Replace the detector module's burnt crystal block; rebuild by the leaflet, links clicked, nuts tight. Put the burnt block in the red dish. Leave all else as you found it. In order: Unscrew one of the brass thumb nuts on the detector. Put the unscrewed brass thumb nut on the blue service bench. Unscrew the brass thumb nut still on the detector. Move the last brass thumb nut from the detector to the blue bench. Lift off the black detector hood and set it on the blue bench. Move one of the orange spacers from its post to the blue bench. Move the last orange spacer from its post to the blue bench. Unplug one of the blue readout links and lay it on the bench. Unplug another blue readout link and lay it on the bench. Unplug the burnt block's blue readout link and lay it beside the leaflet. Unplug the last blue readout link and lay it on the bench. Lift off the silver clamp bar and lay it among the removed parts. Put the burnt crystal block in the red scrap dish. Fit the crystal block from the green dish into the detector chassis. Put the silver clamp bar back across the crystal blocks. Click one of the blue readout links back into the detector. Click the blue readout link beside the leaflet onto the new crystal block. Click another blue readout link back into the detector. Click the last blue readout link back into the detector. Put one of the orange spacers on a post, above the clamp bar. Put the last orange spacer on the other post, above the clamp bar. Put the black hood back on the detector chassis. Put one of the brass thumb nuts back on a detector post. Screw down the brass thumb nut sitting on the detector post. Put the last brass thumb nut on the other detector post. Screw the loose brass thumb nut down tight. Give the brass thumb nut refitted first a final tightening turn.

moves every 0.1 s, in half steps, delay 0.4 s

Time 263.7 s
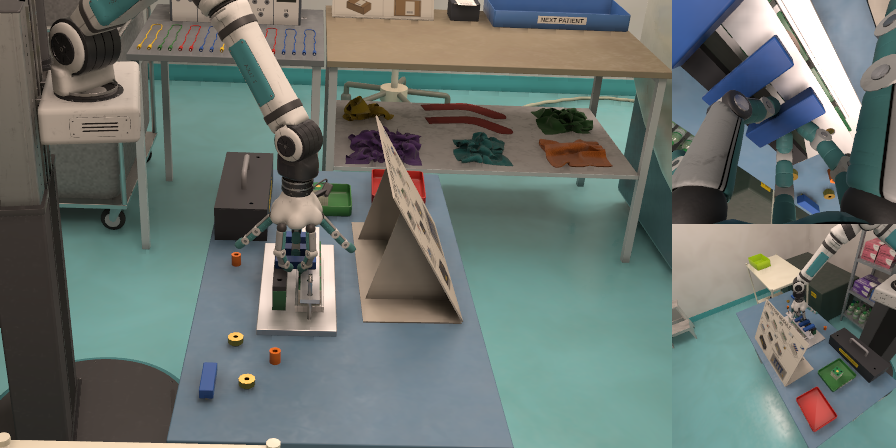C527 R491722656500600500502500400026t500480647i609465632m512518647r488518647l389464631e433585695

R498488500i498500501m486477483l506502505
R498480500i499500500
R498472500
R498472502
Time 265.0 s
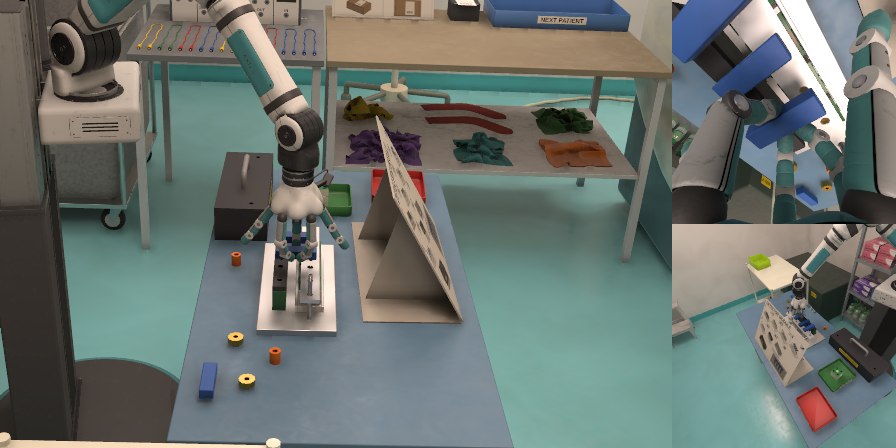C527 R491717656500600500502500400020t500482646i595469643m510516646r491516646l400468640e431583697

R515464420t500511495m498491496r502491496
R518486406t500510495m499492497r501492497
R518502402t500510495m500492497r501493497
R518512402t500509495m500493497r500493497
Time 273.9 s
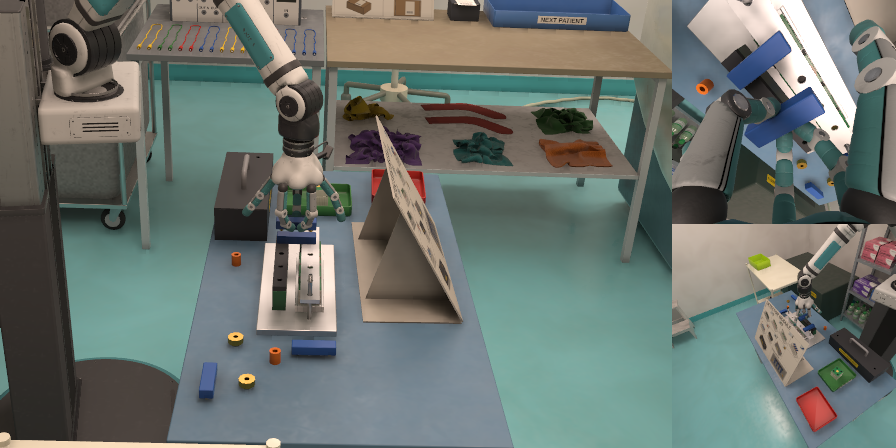C527 R490705669500600500502500400021t500480647i588471645m510515646r490514646l401468641e427574706

R502494606m502494498
R520512604m503494498r498494498
R538532593
R547548581t500509496
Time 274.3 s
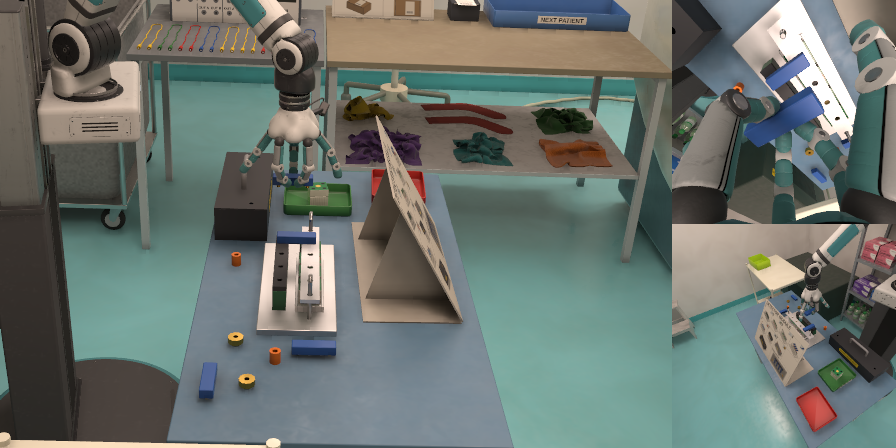C527 R488689684500600500502500400022t500479647i588471645m510515646r489514646l401468641e415564716

R551566565r498494499l499500499
R547580551
R537594535m502495499
R524600524
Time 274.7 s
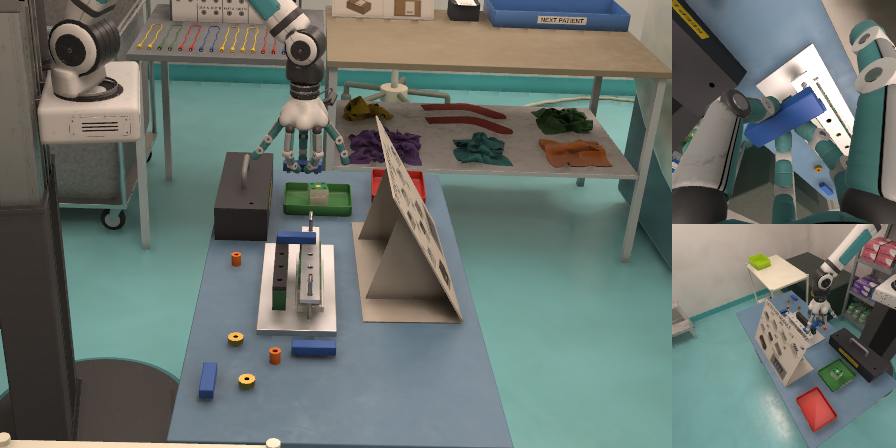C527 R492692704500600499502499400022t500479647i588471645m511515646r489515646l401468641e417563724

R514604512
R506602506
R502584502
R498562498
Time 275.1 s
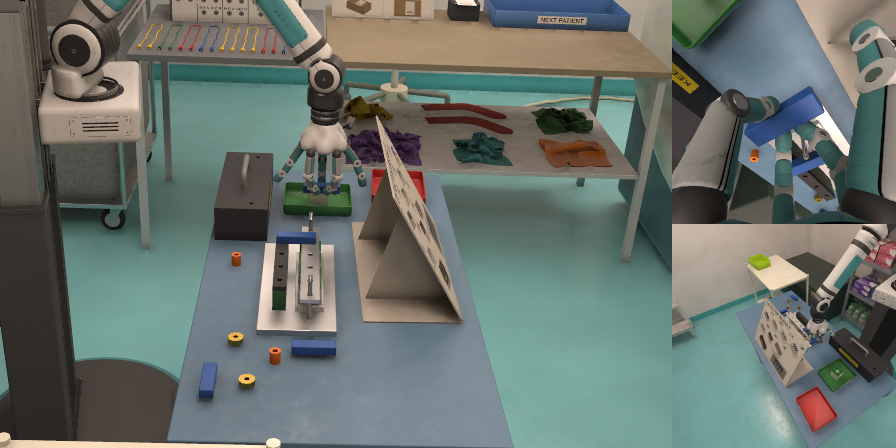C527 R503712717499600500502500400022t500479647i588471645m511515646r489515646l404469643e433573726

R498538498
R498522498
R498510500
hold
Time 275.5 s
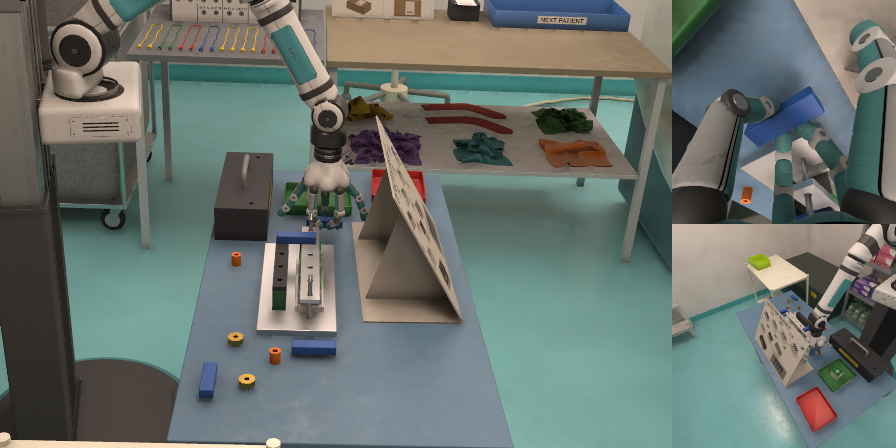C527 R505733718499600500502500400023t500479647i588471645m511515646r489515647l404469643e445586726

hold
R498500498500498500500t500507497m501496499r499496499l497499498
Rt500502499m501499500r500499500l499499499
Rt500499500m501500500r500501500l499500500
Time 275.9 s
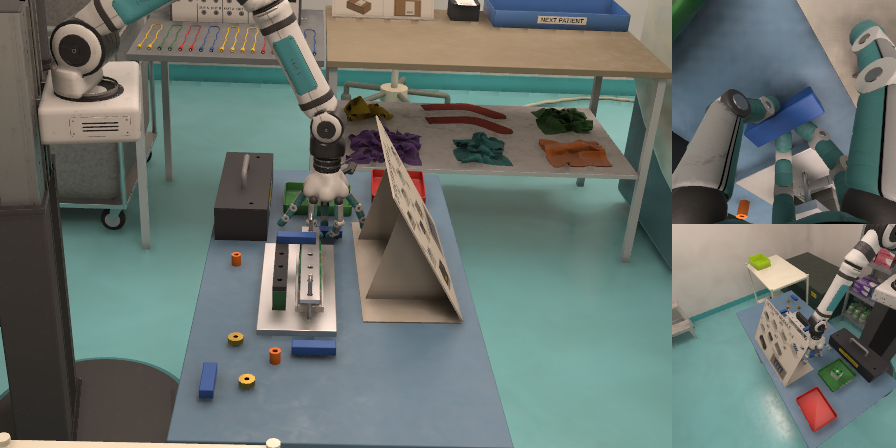C527 R505737718500600500502500400022t500479647i588471645m511515646r489515647l404469643e448590725

R498500500500502500500m501500500
Rt500499500m501501500r499501500
R498500500500498500500t500499500m501501500r498501500
Rt500497500i504499498m503503500r497503500l497499498
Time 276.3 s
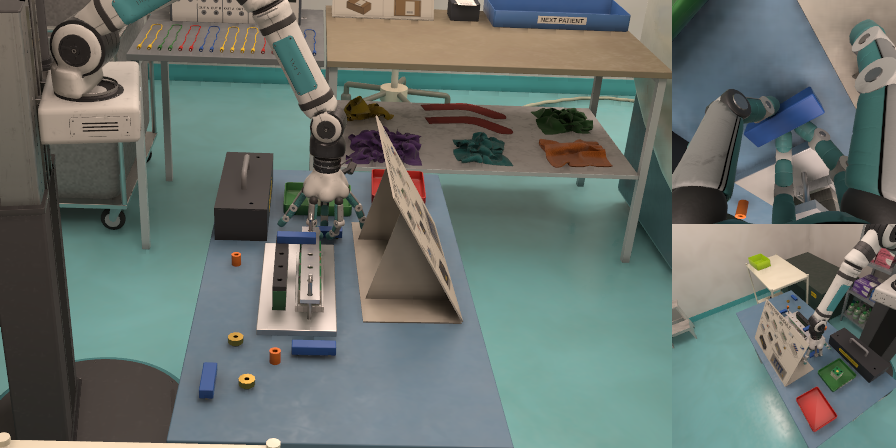C527 R505737718500600500503500400023t500479647i588471645m511516646r489515647l405470643e448590725

R498496498500500500500t500496500m504504500r497504500
R498480498t500498500i506498497m503503500l496498497
R498460500t500499499i513496492l491497493
R498434500t500501499i516495490l491497493
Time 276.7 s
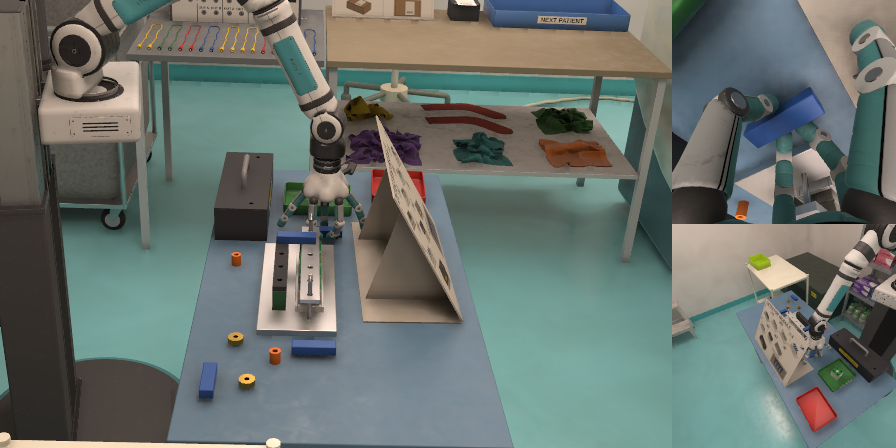C527 R505737718500600500503500400026t500477647i589471645m512517646r488517647l404469643e448590725

R494412496i515495490l491497492
R472408482i509497493l492497493
R447414467i505498495
R435428453i503499497
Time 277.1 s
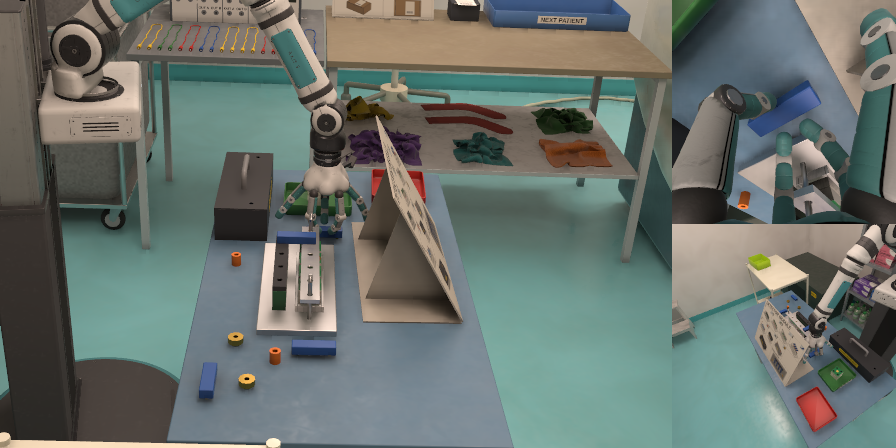C527 R505731718500600500503500400034t500474647i598468640m515520646r485520647l398467638e446587726

R435444441
R449462425i504499496
R466478411i504499496l499500499
R488494402
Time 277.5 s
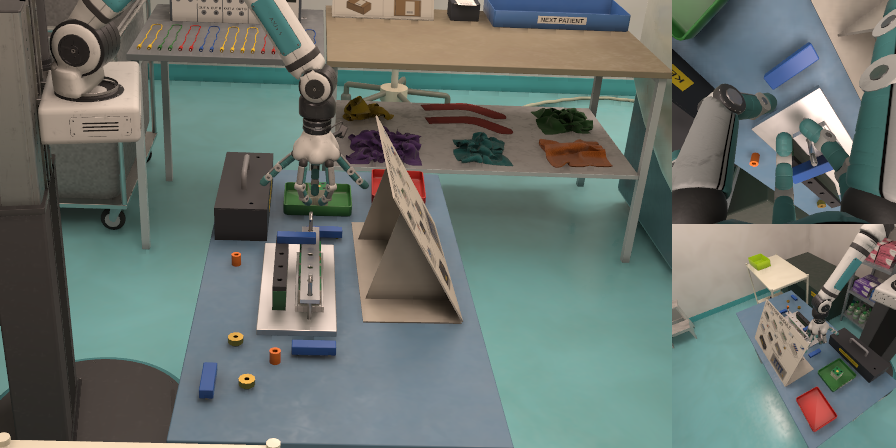C527 R497712713501600500503500400034t500475647i608465633m515520646r485520647l389464630e433574725

R506506404
R513528428
R511544454
R506542478
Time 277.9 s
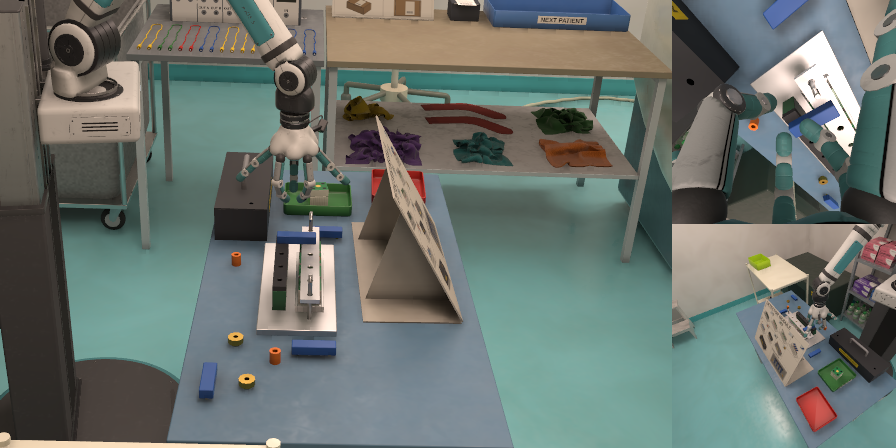C527 R488705699500600500503500400034t500475647i609465632m515520646r485520647l388464630e423567720

R500530494
R498514500
hold
hold
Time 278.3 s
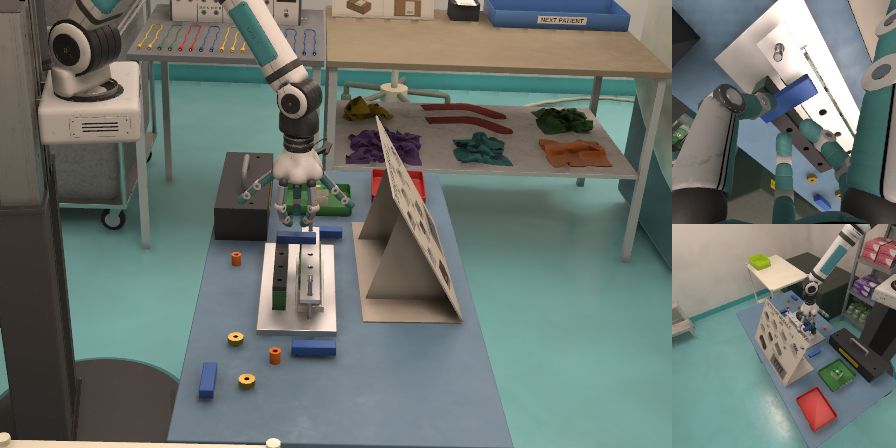C527 R490712682500600501503501400034t500475647i610464632m515520646r485520647l387464629e428573711

R498508502500502498500
R498520502
R498522502
R498520500
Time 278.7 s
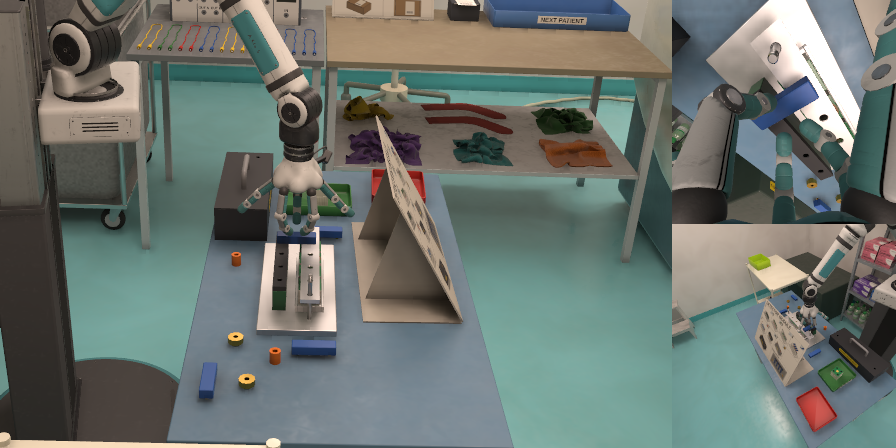C527 R490715681500600500503500400034t500475647i610464632m515520646r485520647l387464629e430575709

R498516500
R498512500
R498508500
hold
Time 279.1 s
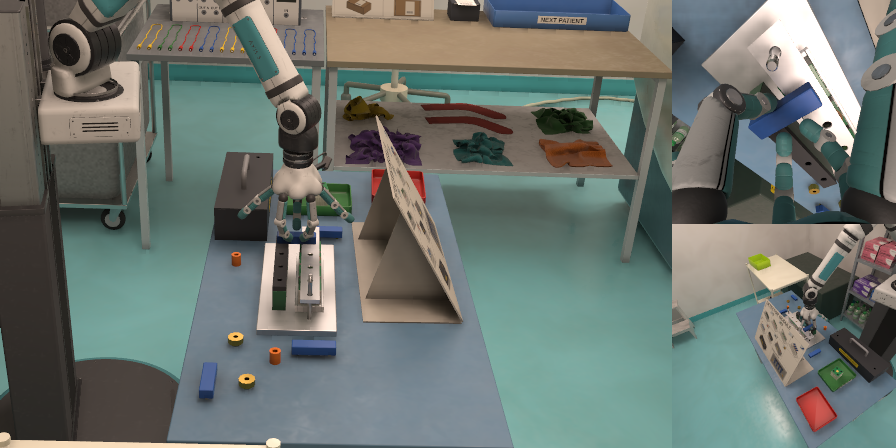C527 R490719682500600500502500400034t500475647i610464632m515520646r485520647l387464629e432577709

hold
hold
Rt500503500i503499497m498498500r502497500
Rt500507500m496495500r504494500
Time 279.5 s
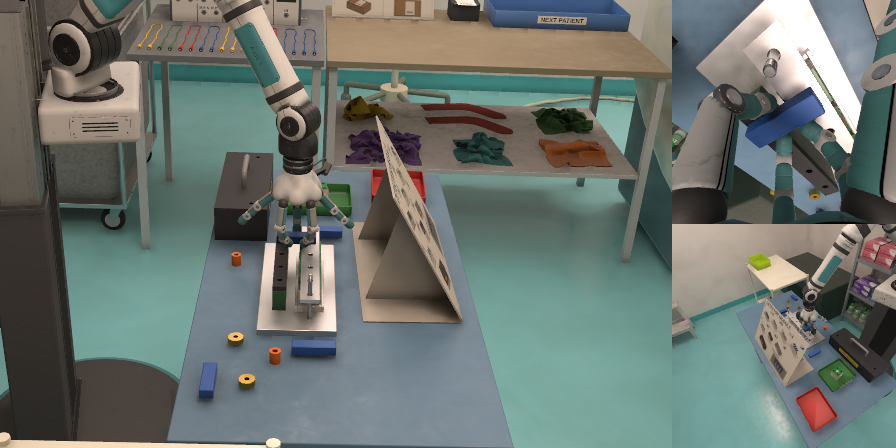C527 R490722681501600500502500400034t500475647i610464632m515520646r485520647l387464629e433579708

Rt500510500m494492500r504494500
Rt500505500m497496500
Rt500502499m499499499r501498499
Rt500513492i501499499m494491493r507490493l503501503
Rt500524484i498500501m488482487r513482486l506501505
Rt500530478i495501504m484477482r517477481l506502505
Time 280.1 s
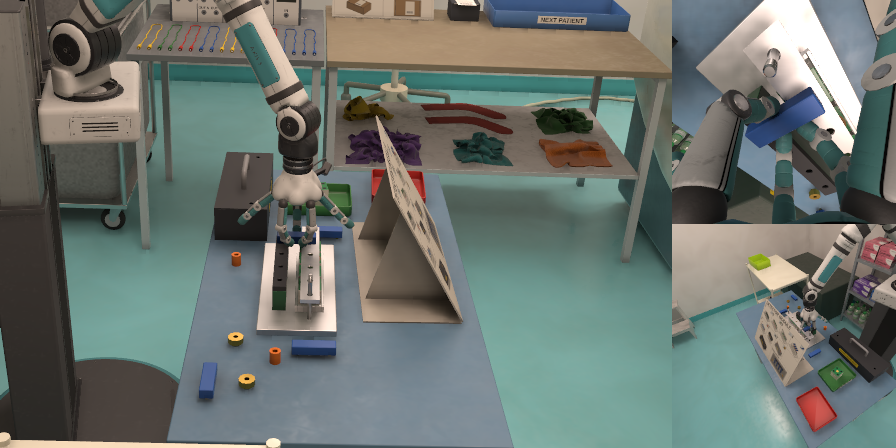C527 R490722681501600500502500400024t500480648i610464632m512516648r488517647l387464629e433579708

Ri494502505m485478483r515477482l506502505
R498494500i494502505m486478483r514477483l506502505
R498488500i494502505m487478484r513477484l506502505
R498480500i494502504l506502504
R498472500i496502503m488477484r512477484l506502504
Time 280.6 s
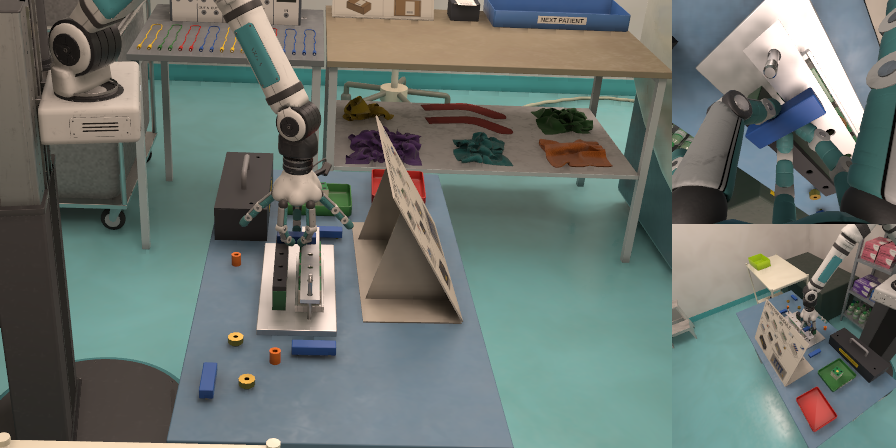C527 R490722682500600500502500400021t500482646i609464633m510516646r490516646l391465632e433579708

R498474500t500528480i498501501l507502504
R500482500i497501502l507502504
hold
Ri497501502r512476484l505502503
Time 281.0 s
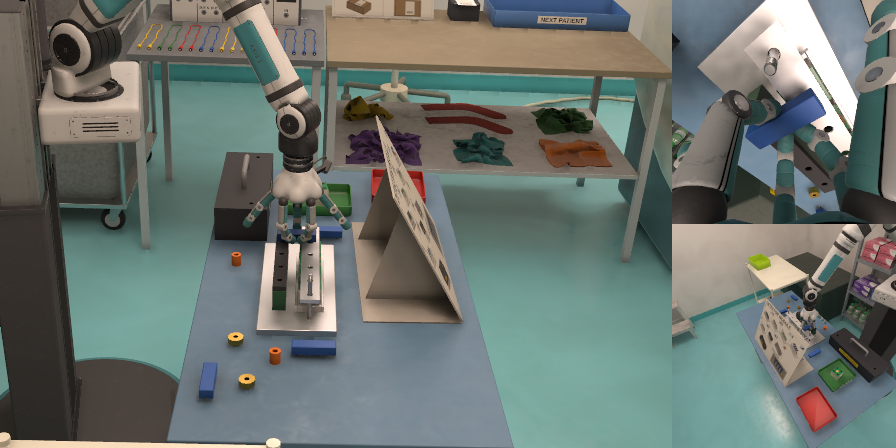C527 R490720682501600500502500400020t500482646i601467639m509516646r491516646l398467638e432578708

hold
R498496500t500526482m490478485r510477485l504501502
R496480500t500521487m493482490r507481489
R492466496500494500500t500516490m496486492r504485492
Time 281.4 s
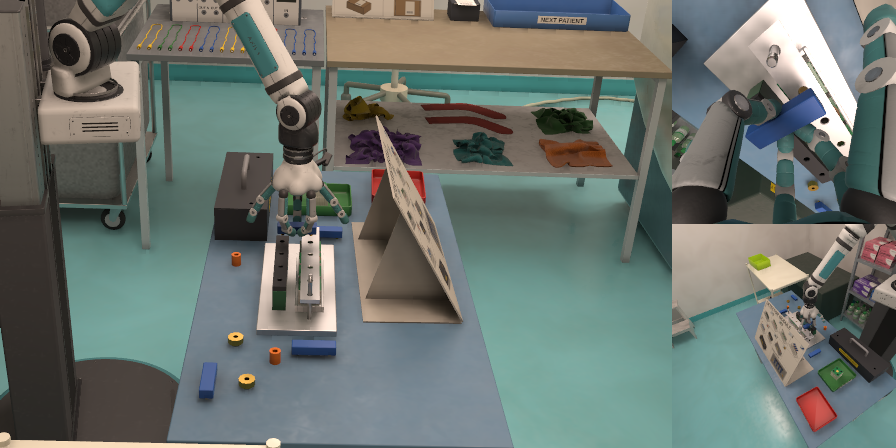C527 R490717681501600500502500400020t500482646i598468641m509516646r491516646l405469642e431576709

R466468477500464500500t500514493m498488495r502487494
R435480455500434500500t500511494m500490496r500490496
R425492447500422500500t500511495m500492497
R425506447500418500500t500510495m501493497r499492497
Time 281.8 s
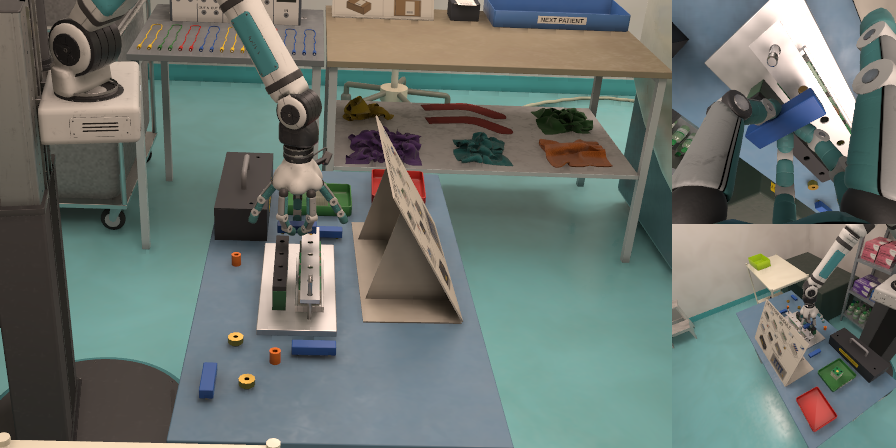C527 R490715681500600500502500400020t500482646i596469643m510515646r490515646l410471645e430575710

R429520449500418502500m501493498r499493498
R435532453498418502500t500510495m502494498r499493498
R439544457498418500500t500509496r498494498
R447564465500416500500
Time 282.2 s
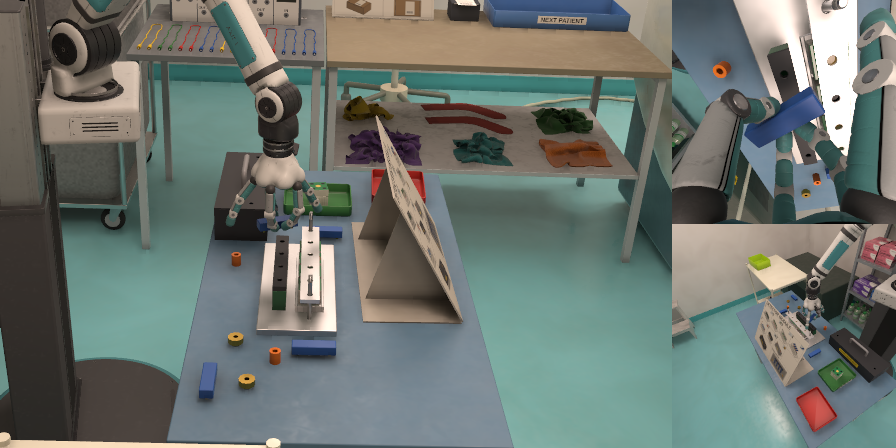C527 R479711673501600500543500410021t500480647i596469643m510515646r490515646l411471645e422570707

R460580473500418500500m502494499
R476576482498436500500m502495499
R488560494498458500500
R496540500498480500500
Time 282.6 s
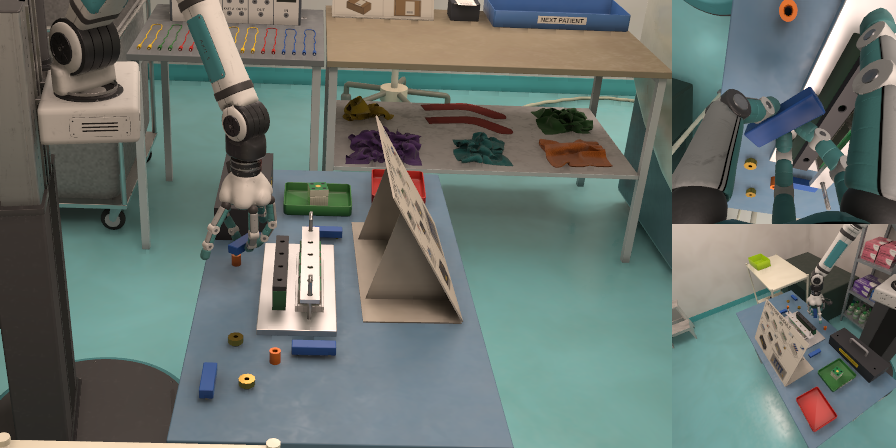C527 R465718663500600500588500452022t500480647i596469643m511515646r489515646l411471645e419572699

R498522500
R498508502500500500500r498495498
Rr498495499
hold
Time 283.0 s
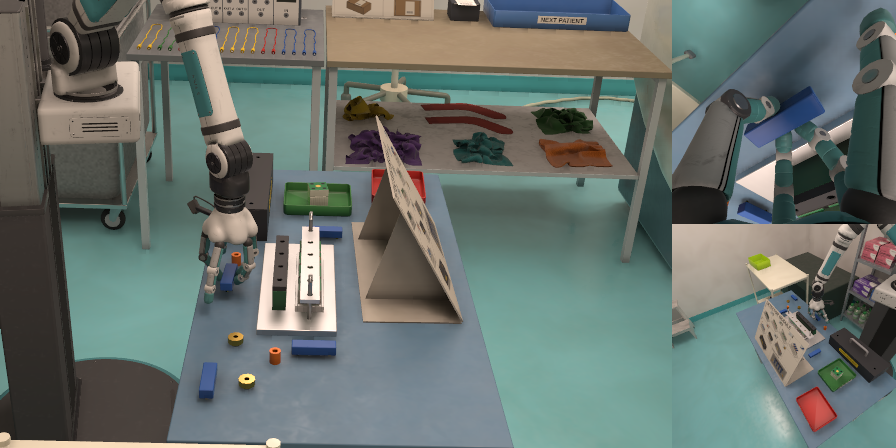C527 R459734658500600501600500499022t500479647i596469643m511515646r489515646l411471645e424581690

hold
R498500502500500500500t500504498m501497499r499497499
Rt500499500m500499500r500500499
Rm501500500
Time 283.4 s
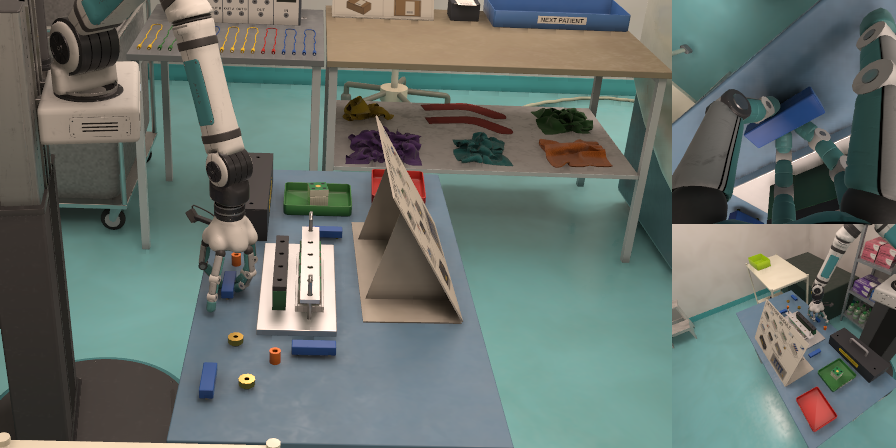C527 R459737658500600500600500502022t500480647i596469643m511515646r489515646l411471645e425583689

Rm501501500r499501500
Rt500499500
Rm502501500r498502501
Rt500496499m503504500r496504500
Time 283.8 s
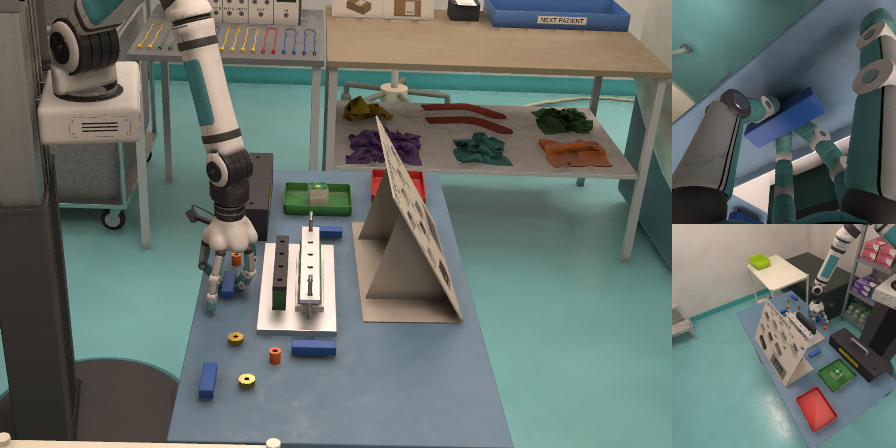C527 R459737658500600500600500502023t500479647i596469643m511515646r489515646l411471645e425583689

R498496500m503503500r497503500
R498480500t500498500i504499497l494498497
R500460502i509497493l487496492
R508432502t500501500i513496490l486495491
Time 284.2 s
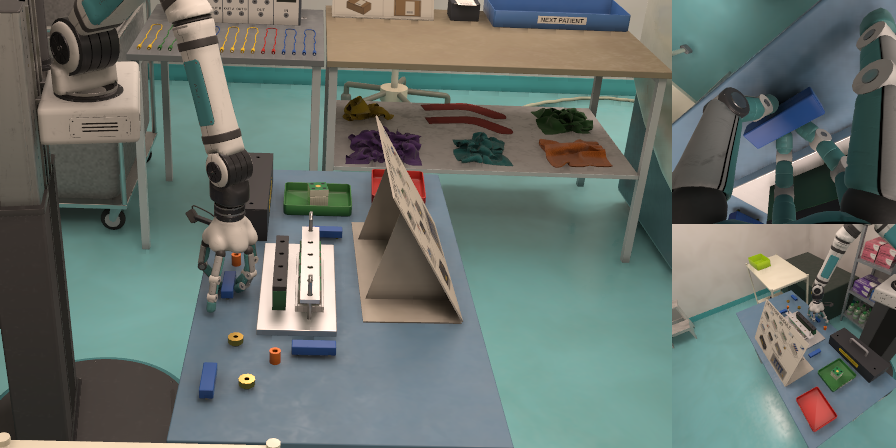C527 R459737658500600500600500502026t500477647i596469643m511516646r489516646l411471645e426584689

R520414504i512496491m500501500l487496491
R542416507i509497493r500501500l489497492
R566428509i505498496l491497493
R586448509i502499498l494498495
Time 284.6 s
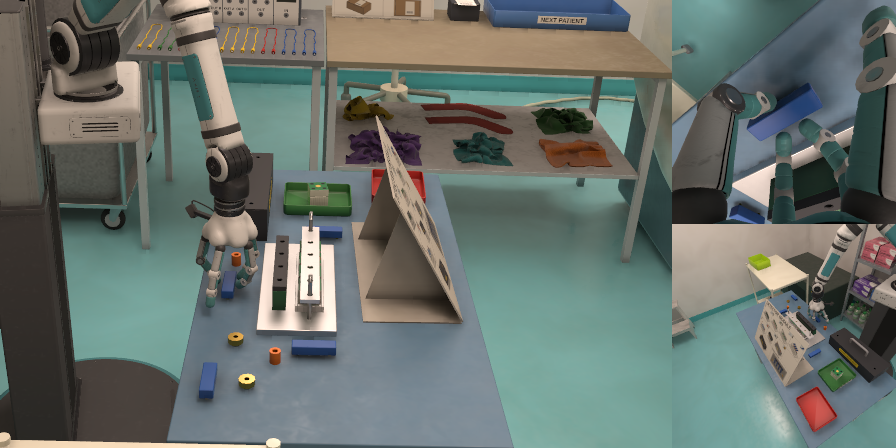C527 R459733658500600501600500502033t500474647i598468640m514519646r486519646l406469643e424581691

R596468510
R600484512i501500499l498500498
R598494512l499500499
R582506511
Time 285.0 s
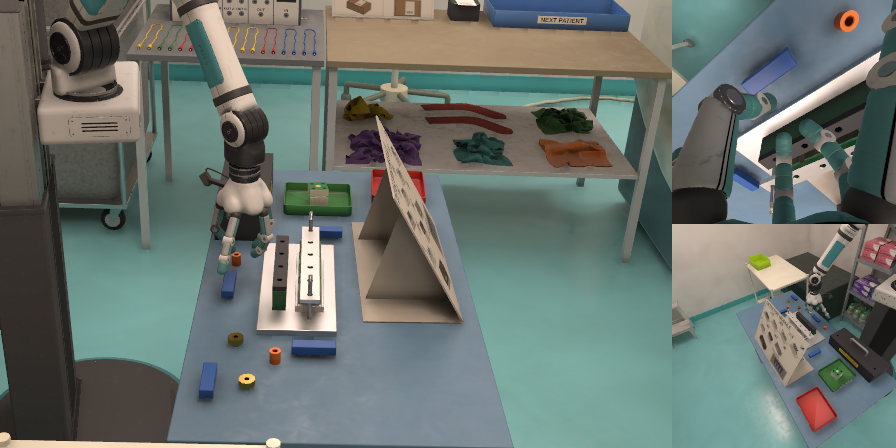C527 R468716659500600500600500502033t500475647i611464630m514520646r486520646l391465632e420573699

R560516507
R530522503i502499498
R508522502
R498512500
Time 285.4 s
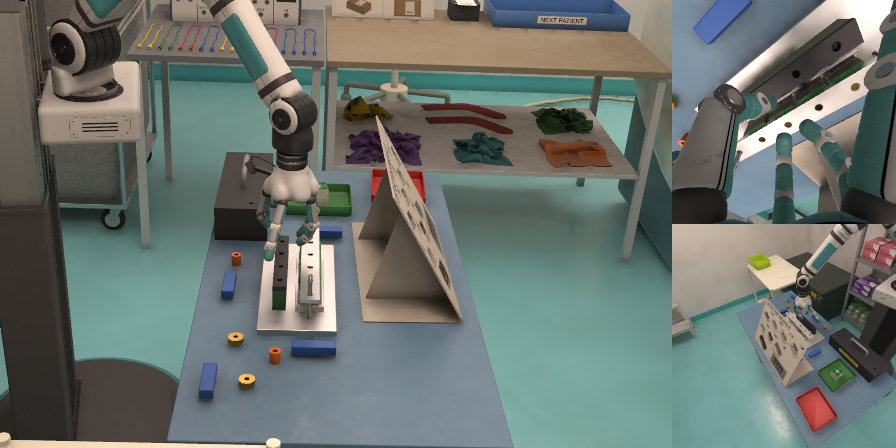C527 R488711662499600500600501502034t500475647i611464631m514520646r486520646l388464630e429578701

Ri501500499
hold
hold
Rt500497501m502503501r498503501
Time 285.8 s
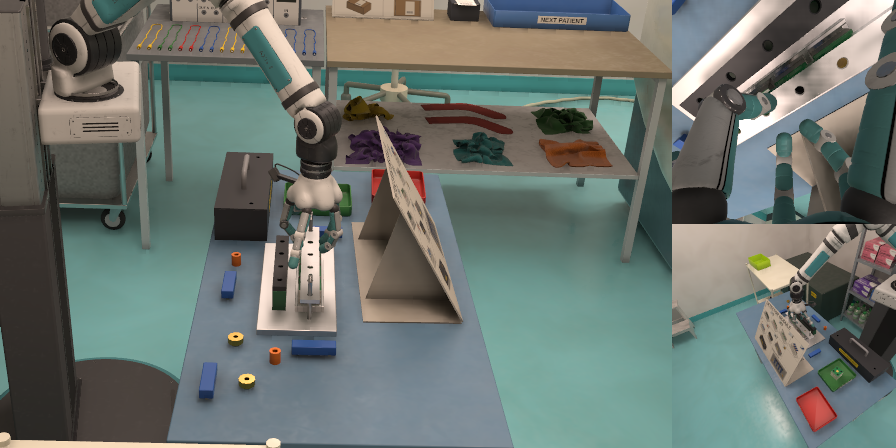C527 R499716663499600501600501502034t500475647i612464630m514520646r485520646l388464629e435584700

Rt500481505m511515505r489515505
Rt500460506i502499498m525534506r475534506
Rt500447501m532544501r467545501
Rt500454495m529539495r472539495
hold
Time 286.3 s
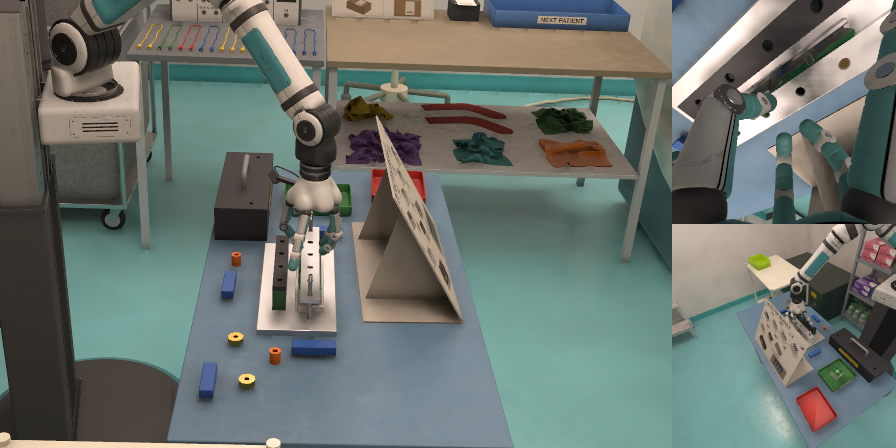C527 R499717663500600501600500502034t500475647i611464631m514520646r485520646l388464629e435584700

Rt500488496
hold
hold
Rt500511501m496495501r505493501
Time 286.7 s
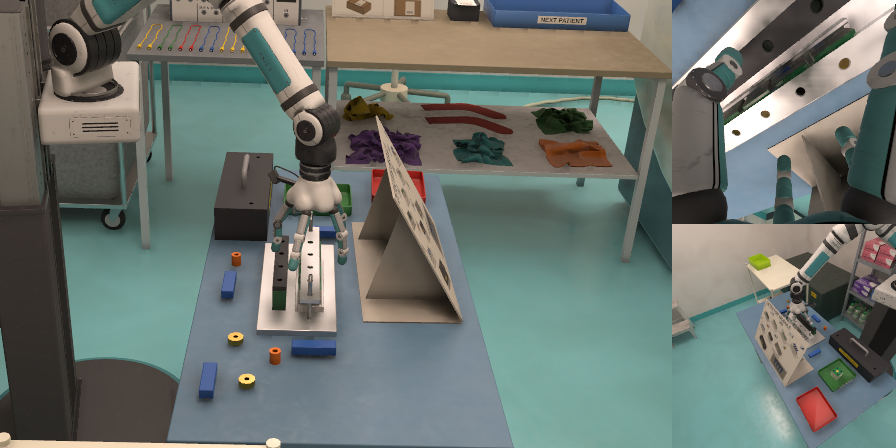C527 R499717663500600500600500502139t500422651i613463629m545562651r455563651l388464629e435584700

Rt500533506m485480506r514480506
Rt500535507m485480506r514480506
Rt500531503m485480504r514480503
Rt500519499m485480501r515480501
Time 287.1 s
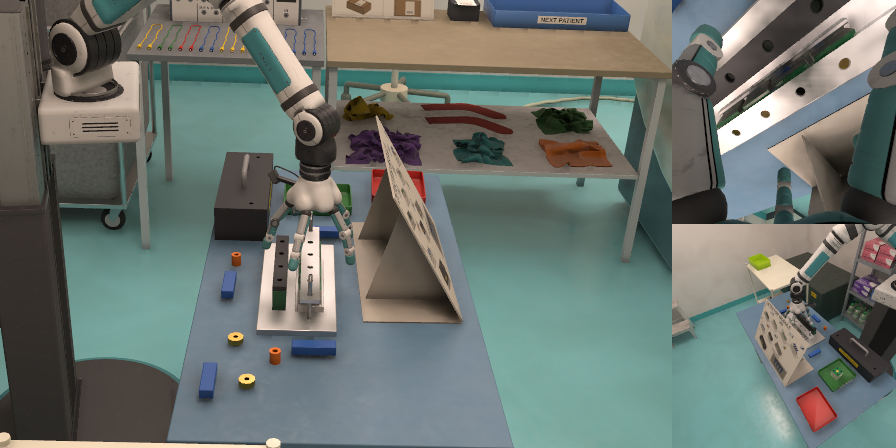C527 R499717663500600500600500502158t500410647i613463629m553573647r448573646l388464629e435584700

Rm488483499r513483499
Rt500509496m491487498r511485498
Rt500510495m493490497r507490497
Rm495492497r505492497
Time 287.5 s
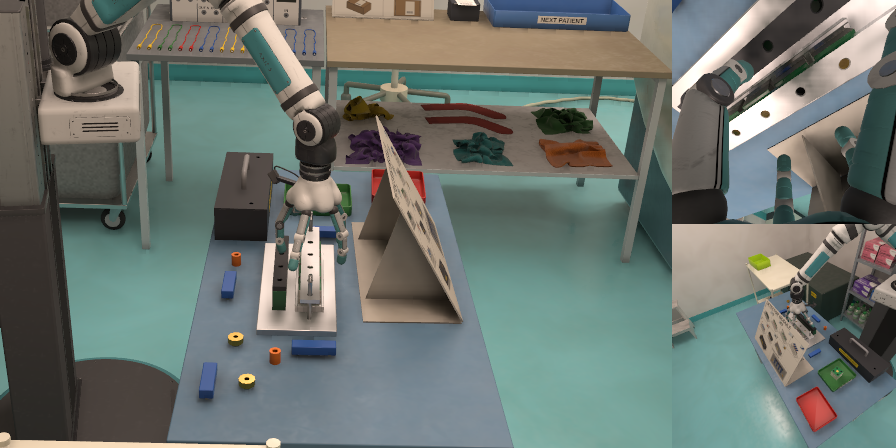C527 R499717663500600500600500502107t500445654i613463629m538553652r462553652l388464629e435584700

Rm495493496r504494496
hold
hold
Rt500495495m503504495r497505495
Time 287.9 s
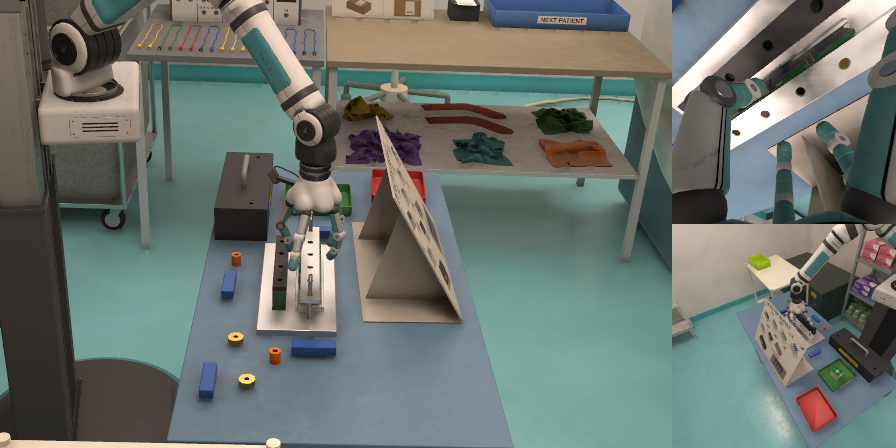C527 R499717663500600500600500502067t500461649i613463629m525535651r476534650l388464629e435584700

Rt500498491m501502491r498502492
Rt500503488m499498488r501499489
Rt500506492m499499497r500500497
Rt500509497i498501502m496495499r504495498l502501502
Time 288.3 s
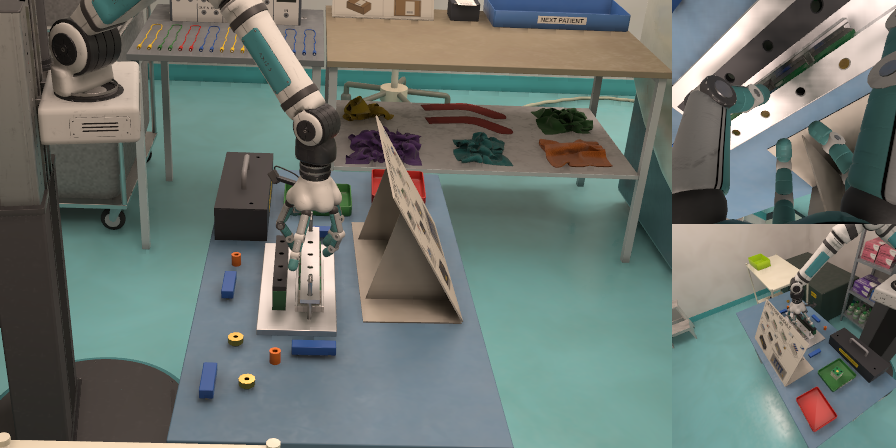C527 R499717663500600500600500502054t500465647i613463629m521528647r480528646l388464629e435584700

Rt500497503i500501500m500500499r500500499l499500500
Rt500498499m499498494r502498494
Rt500498497i501500499r500499495
Rt500504496m500501500r500500499
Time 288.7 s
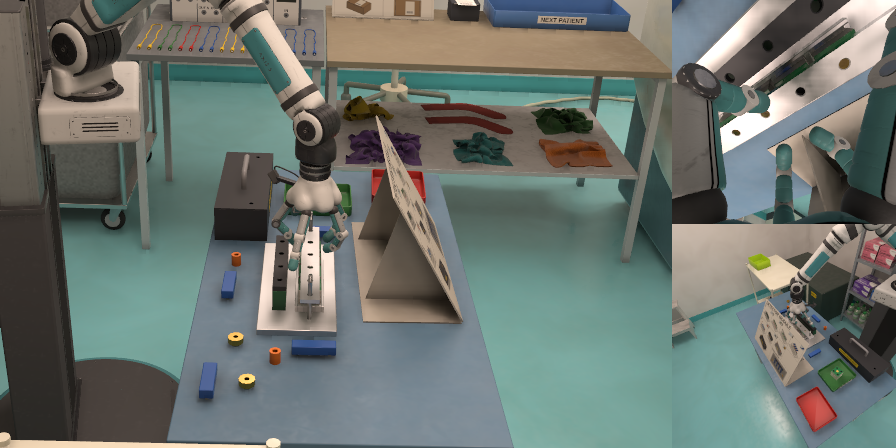C527 R499717663500600500600500502052t500467635i613463629m521528638r479528638l388464629e435584700

Rt500512493i496501503m494492495r506492495l501500501
R498510502t500499500i500499500m499499500r501500500l499499499
R498528502t500500499i500499500m498497497r502498498
R498536500t500495502i502499498m503503501r497503501
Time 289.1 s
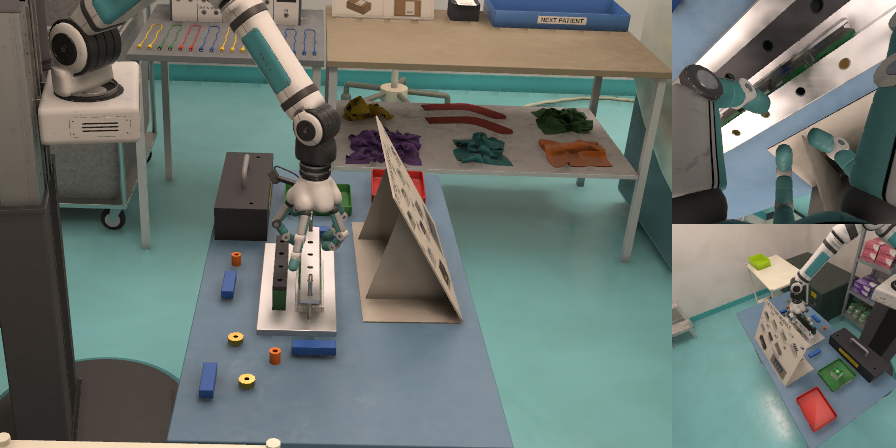C527 R499717663500600500600500502048t500467635i613464629m519526633r481526633l388464630e435584700

R498534500r498502501
R498530502
R498522502i503499497
R498514500i503499498
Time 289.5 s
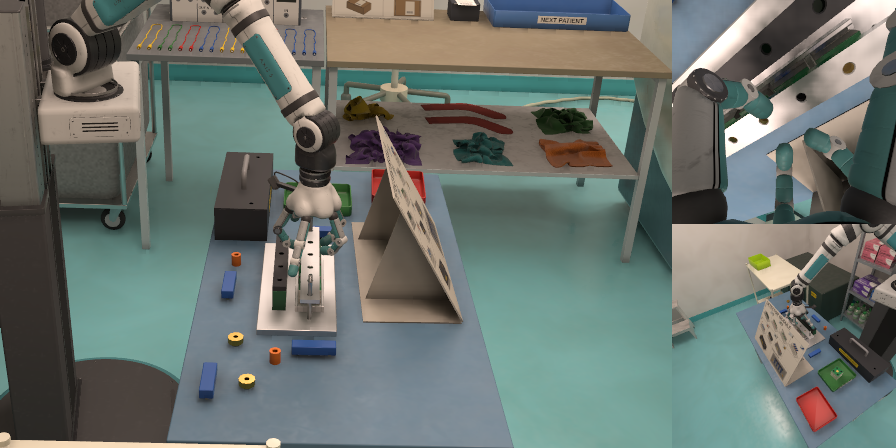C527 R499721663500600501600500502041t500470632i613463629m516523631r484523631l388463630e436586699

R498504500
hold
Rt500499501
hold
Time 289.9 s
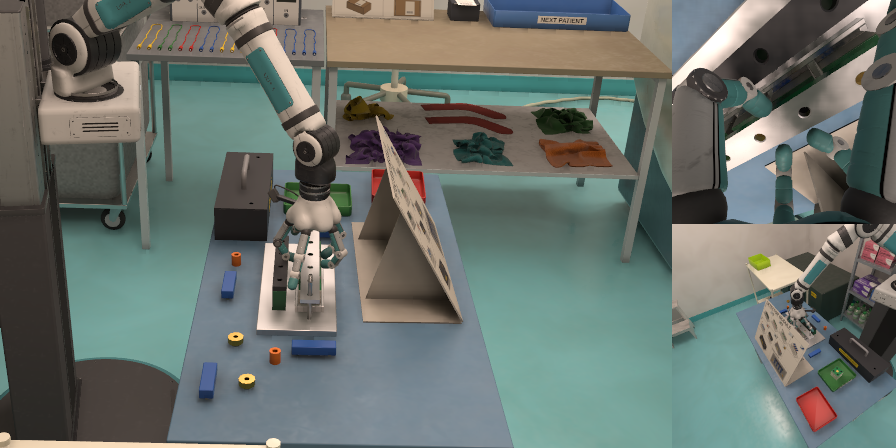C527 R499727663500600501600500502045t500469632i611464631m519525632r482525632l387463629e439590698

Rt500501501m498498500r502497500
Rt500505500m496495500r504495500
Rt500508500m494492500r503496500
Rt500506500m497496500r503496500
Rt500502499m499499499r501499499
Rt500505496i497501503m498496496r503495497l502501502
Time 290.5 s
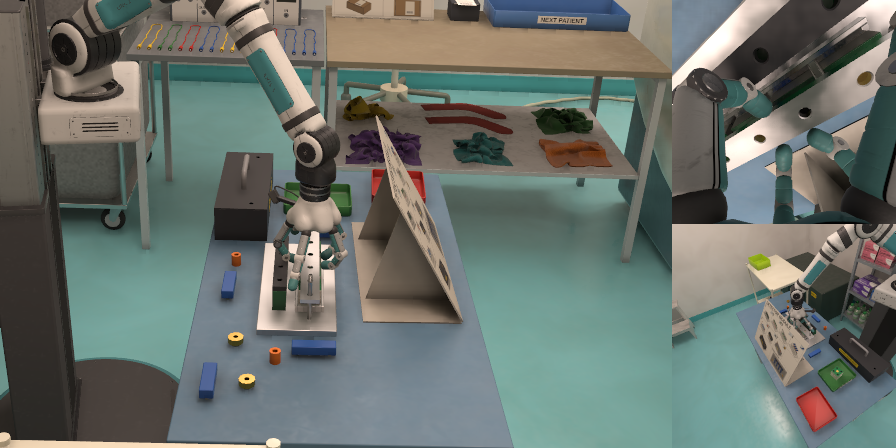C527 R499727663499600500600501502045t500470632i612463629m518525632r482525632l387463629e439590698

Rt500509494i494502505m496492494r505492494l505502505
Rt500511494i494502505m495491494r505491494l507503506
Rt500511494i494502505r505491494l507502506
Ri494502505l506502505
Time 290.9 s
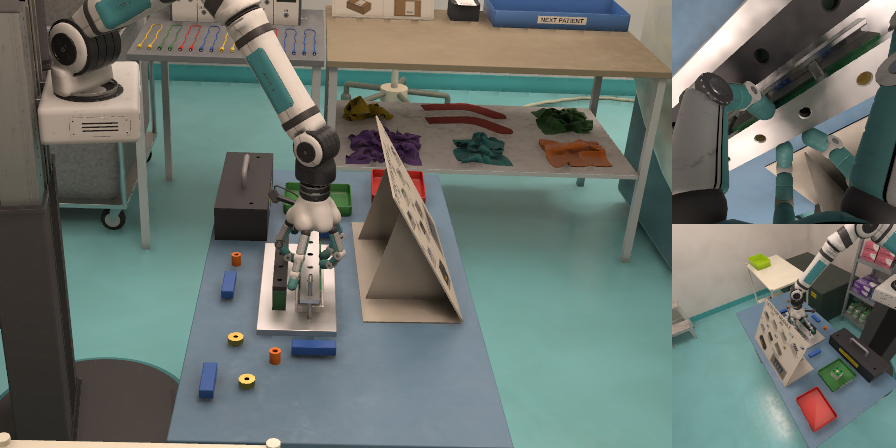C527 R499727663499600500600501502037t500473633i612463629m515522633r485522633l387463629e439590698

R498492500i494502504r504490494l506502505
R498474500i494502504
R498452500t500511493i494502504
R498438502i494502504m498491495
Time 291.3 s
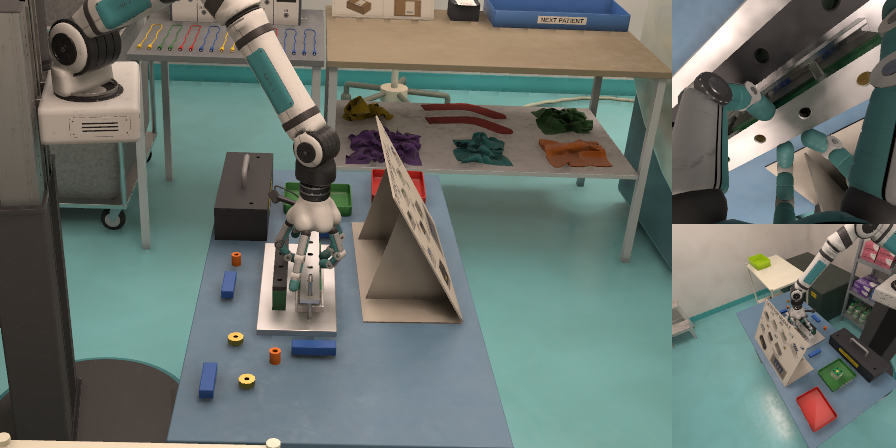C527 R499727663499600500600501502036t500474632i606465635m514521632r486521632l394466636e439590698

R496438502t500512492i493502504r503491495
R498442500i493502504
R498458500i494502503m499491495r502490495
R498480502
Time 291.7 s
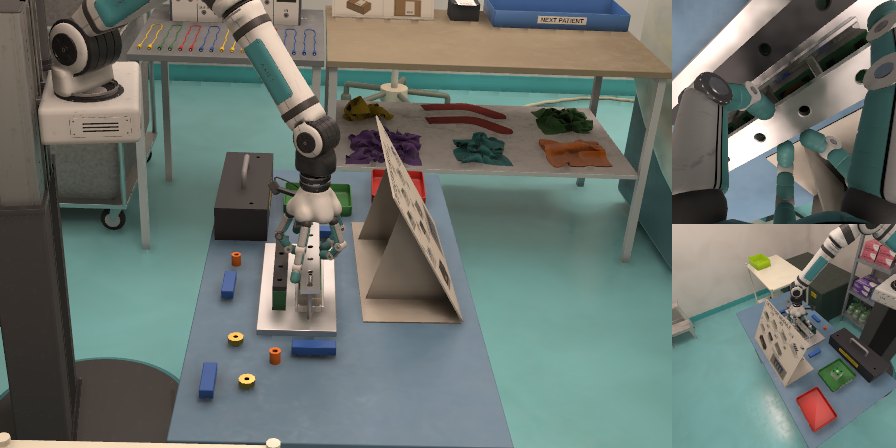C527 R499722663500600500600500502035t500473633i600467639m513521632r487521632l399467639e437587699

hold
hold
hold
R494486488i499501501m500490495r501490495
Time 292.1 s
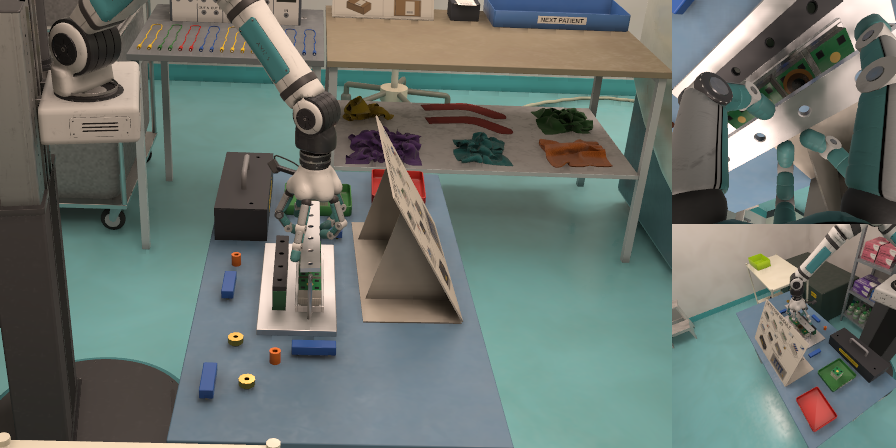C527 R499711663500600500600500502035t500473633i591470644m513521632r487521632l400468640e433581701

R488480472500498500500
R475484446500496498500
R465492425500494500500
R458496411500492500500
R458498407498492500500t500513491m501490496r500489495
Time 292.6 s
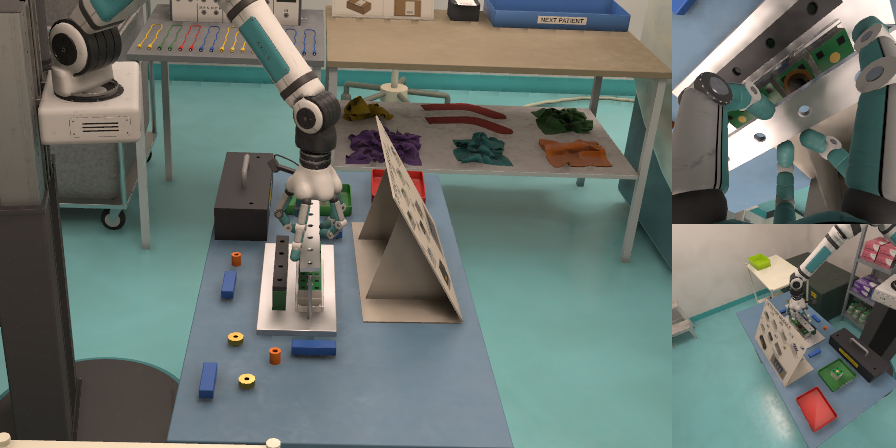C527 R498710662500600500600500502034t500473633i590470644m513521632r487521632l400468640e432581701

R456498405498494500500
R456498407500492500500
R458500407500492500500
R458508407498492500500m502490496r499489496
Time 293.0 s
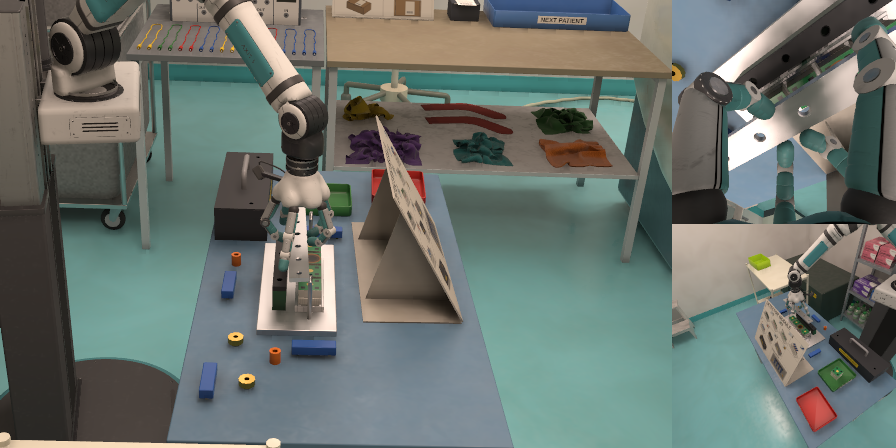C527 R493708649500600501600500506034t500473633i590470645m513521632r487521632l400468640e428582694

R458518409498492500500
R459528415498492500500
R463544423498492500500
R469560431498492500500m503489496
